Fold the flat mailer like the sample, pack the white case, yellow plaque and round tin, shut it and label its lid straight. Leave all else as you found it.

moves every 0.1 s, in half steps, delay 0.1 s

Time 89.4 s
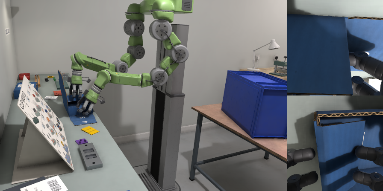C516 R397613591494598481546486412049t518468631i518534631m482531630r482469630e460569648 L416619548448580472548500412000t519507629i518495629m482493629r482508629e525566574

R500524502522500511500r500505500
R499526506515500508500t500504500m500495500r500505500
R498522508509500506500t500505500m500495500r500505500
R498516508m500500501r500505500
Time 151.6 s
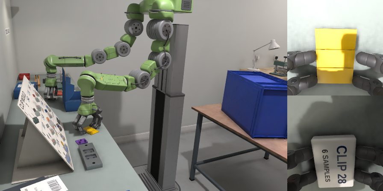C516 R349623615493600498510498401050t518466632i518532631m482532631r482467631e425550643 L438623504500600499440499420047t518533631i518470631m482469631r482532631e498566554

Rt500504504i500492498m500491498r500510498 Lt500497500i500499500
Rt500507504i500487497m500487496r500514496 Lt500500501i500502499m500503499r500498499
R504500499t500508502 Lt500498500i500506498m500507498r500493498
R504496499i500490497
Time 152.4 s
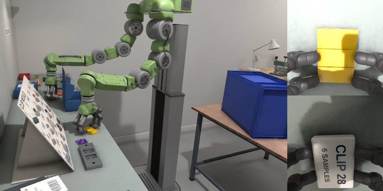C516 R349619614493600497510498401047t518467636i518530632m482531631r482468632e426549643 L439623504500600500440500420043t518531632i518472630m482472630r482530630e498566554

R505392505e496476501 L504476501t500496498i500506498m500505499r500494498e495490497
R509390513e495472503 Li500507498m500506499r500493498e495496497
R523410541500496498500e510484517 L501498502t500495498i500508497m500507498r500492498
R541438569500492498500m500490498 Lt500494498i500509497m500508497r500491497
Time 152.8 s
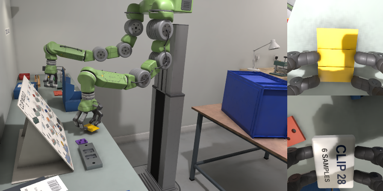C516 R351596616493600497510497401046t518468636i518530632m482531631r482468632e428545645 L439619504500600500440500420043t518531632i518472630m482472630r482530630e498564554

R562470585501488496500 Li500510496m500509497
R578490585503488497500 Lt500493498i500511496m500510497r500490497
R596498564503488497500 Lt500492497m500511496r500489496
R610500539503486497500
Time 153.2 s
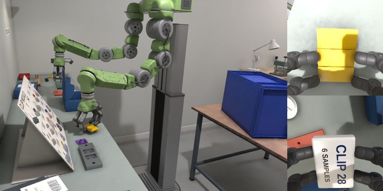C516 R361591631493600497517498402047t518468636i518530632m482531631r482468632e438548652 L439619505500600500440500420043t518531632i518472630m482472630r482530630e498564554

R616502514503486497500
R613506492503488497500
R593510455501488496500
R573516421501486496500
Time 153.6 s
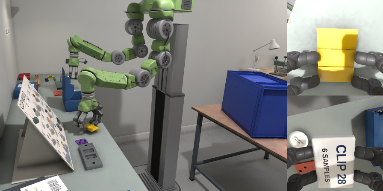C516 R387591634494600498527499404047t518468636i518530632m482531631r482468632e462553657 L439619505500600500440500420043t518531632i518472630m482472630r482530630e498564553

R556518402501486496500e517506479
R548518396501488496500e506506475
R540522392500490498500e495508468 Le500500500
R534526393500490498500
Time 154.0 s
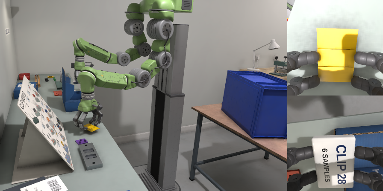C516 R398595614496600499536500407047t518468636i518530632m482531631r482468632e464555652 L439619504500600500440500420043t518531632i518472630m482472630r482530630e498564553

R514542400499492498500
R490560413
R482582440498498500500
R482592465
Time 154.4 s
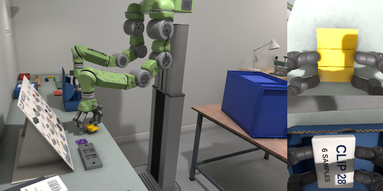C516 R400603595497600499540500408047t518468636i518530632m482531631r482468632e460556645 L439619504500600500440500420043t518531632i518472630m482472630r482530630e498564554

R489582487
R496560499
R501532504
hold
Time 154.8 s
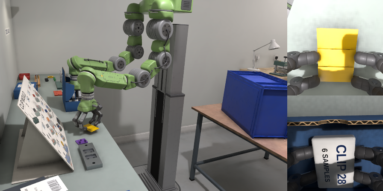C516 R398621590498600499540500409047t518468636i518530632m482531631r482468632e458562642 L439619504500600500440500420043t518531632i518472630m482472630r482530630e498564554

hold
hold
hold
hold
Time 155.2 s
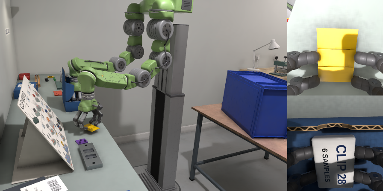C516 R398621590497600498541500409046t518468636i518530632m482531631r482468632e458562642 L439619504500600500440500420043t518531632i518472630m482472630r482530630e498564554

hold
Rm500490499r500512497
R500500502
Lt500492496m500510497r500489497
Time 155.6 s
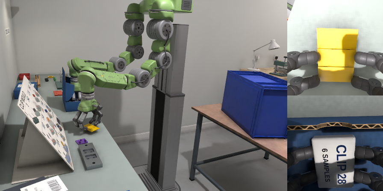C516 R397621590497600498540500409047t518468636i518531632m482531632r482468633e458562642 L439619504500600500440500420043t518531632i518472630m482472630r482530630e498564554

hold
hold
R501502502t500505498i500495499m500494499r500506498 L501460502
R501504502t500499500i500499500m500499500r500501500 L501418502
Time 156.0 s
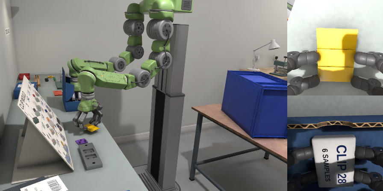C516 R397621590497600499540500409047t518468635i518531632m482532633r482468633e457562642 L439616504500600500440500420043t518531631i518472631m482472631r482530631e498563554

Rt500498502i500500502m500501502r500499502 L499392504
Ri500501503m500501503r500498503 L497390512500496500500
R501500504t500497505i500501504m500501504r500498504 L486410542500486500500
R501496504t500496505i500501503m500501503 L474440576502474500500
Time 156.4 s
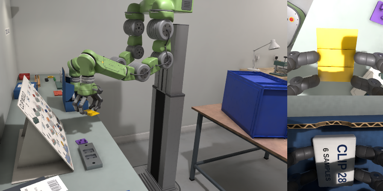C516 R397621590497600499540500409050t519467636i518533635m482534635r482466635e457562642 L438597506499600499442499418043t518531631i518472631m482472631r482530631e497556553

R501492504m500501502 L466472599502464500500
R503482505t500496502i500500501m500500501 L463494610502460500500
R506452510t500496501 L462506614501460502500e503500538
R510422517497500503500t500499500e502484500 L463506612501460502500e500502533
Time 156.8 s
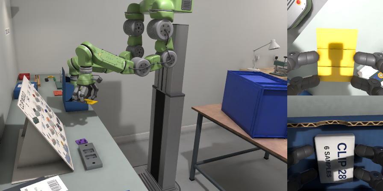C516 R398616591497600499540500409055t519463640i518534637m482535638r482465637e458560643 L429593529499600499468499405043t518531631i518472631m482472631r482530631e498551562

R513408538t500500499i500501500m500501500r500499500 L465508611501460502500
R516412561500500502500t500501498i500502500r500498500 L465508611501460504500
R507426584t500500498m500502500 L465506611501460504500
R495444599t500500498i500502500 L463506612501460504500
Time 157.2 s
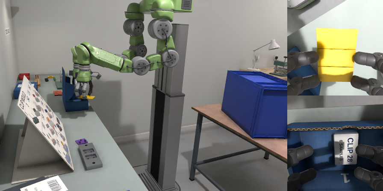C516 R400598602495600497540499409056t519463639i518536637m482536638r482464637e462557649 L422594552497600498497498400043t518531631i518472631m482472631r482530631e497550569

R476464607 L461508612501460502500
R464478607503500497500 L461510610503460503500
R458488607 L460510608503460505500
R458490607503500497500 L455514600501462504500
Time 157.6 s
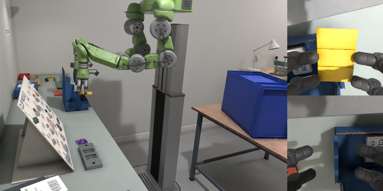C516 R393593625496600498541499409057t519463637i518537637m482536638r482464637e462554655 L413597576496600497527499404043t518531631i518472631m482472631r482530631e492547575

R458492607503500497500e474486521 L441526583501472502500
R458494605e474486521 L430544561502482500500
R459510603502500499500 L434566534
R460524599502500499500 L448582512
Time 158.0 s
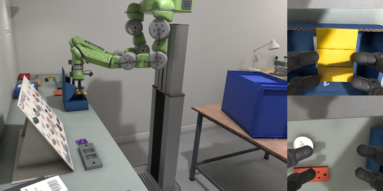C516 R383593647499600498541499409057t519463637i518537637m482536638r482464637e457552660 L399606589496600497541499409043t518531631i518472631m482472631r482530631e478547580

R465538584502500499500 L471574501501500502500
R474544564 L491554496t500492496i500512496r500490498
R489528536 L501530494
hold
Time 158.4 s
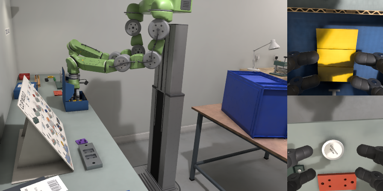C516 R377601661500600499541499409057t519463637i518537637m482536638r482464637e452556663 L395618590496600497541499409043t518531631i518472631m482472631r482530631e474550581

R504498499
R503498497502500500500
hold
hold
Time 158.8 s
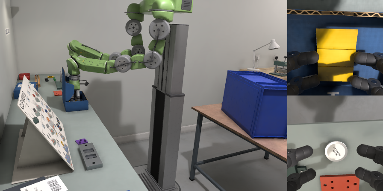C516 R377601661500600499541500409057t519463637i518537637m482536638r482464637e452556663 L395618590495600497541499409043t518531631i518472631m482472631r482530631e474550580

hold
R503498497
R505498495 L503498497
hold
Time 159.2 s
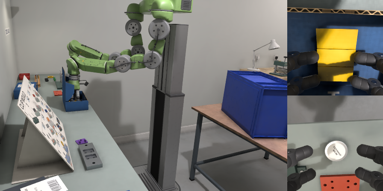C516 R377601661500600500541500409057t519463637i518537637m482536638r482464637e452556663 L395618590496600497541499409043t518531631i518472631m482472631r482530631e474550580

hold
hold
R495520497 L502502499t500496498i500506498m500505498r500495499
R485544492 L504504499t500499500i500501500m500501500r500499500
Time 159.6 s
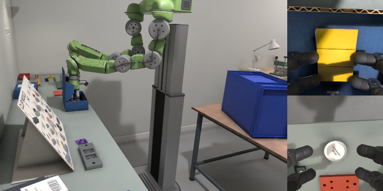C516 R376602661500600500541500409057t519463637i518537637m482536638r482464637e452557663 L395618589495600497541500409043t518531631i518472631m482472631r482530631e474550580

R484556490 Lt500501500i500499500m500499500r500501500
R486556490 Lt500502503i500498500m500498500r500502500
R489554493 L502500499t500503504i500497500m500497500r500503500
R493550494502500500500 L502494499t500502505i500496501m500496501r500504502
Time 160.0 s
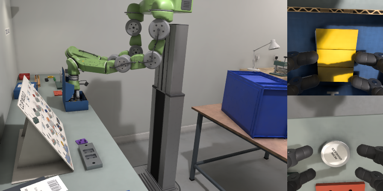C516 R373615659500600500541499409057t519463637i518537637m482536638r482464637e449561663 L395619589496600497541499409047t518533634i518470631m482470631r482531631e474550580

R497542497 L502486499t500506507i500491508m500491508r500508508
R500534498 L504482499t500504505r500506507
R504520499 Lt500504502i500495506m500495505
Rm500501500 Lt500501499
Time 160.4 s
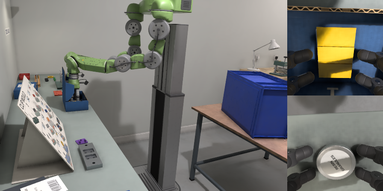C516 R372622659500600500541500409057t519463637i518537637m482536637r482464637e449564662 L395616589495600497541499409061t518538640i518461638m482461638r482539638e475550580

Rm500501500 L502498500t500502499m500501500
Lt500499499i500501500
Rt500502497i500498496m500498496r500502496 L504494499t500499500
R504508499t500505494i500495494m500496494r500504494 L518466500
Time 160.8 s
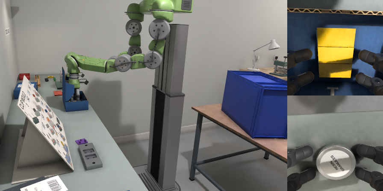C516 R372622659500600500541500409056t519464636i518536636m482536636r482464636e449564662 L395616589496600497541499409060t518538639i518462639m482462638r482539639e475550580

R504508499m500495494r500505494 L537436501
R504504499t500503497i500495497m500495497r500505497 L555422486
Ri500496499m500495499r500504499 L568422467502498499500
Rt500501500i500496500m500495500r500505500 L569436445507492498500
